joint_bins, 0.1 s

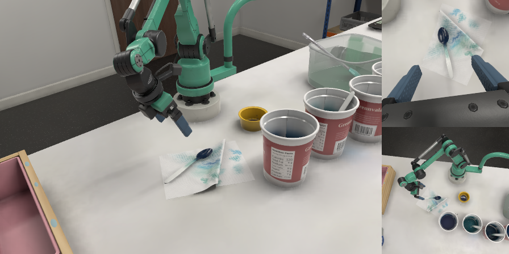R joints 52 24 114 14 112 34, 215 -209 1003, -6 43 -90, 99 13 0, 76. Camera 737 -493 1370, -71 45 -54, 57 81 -8

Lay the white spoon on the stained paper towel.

done
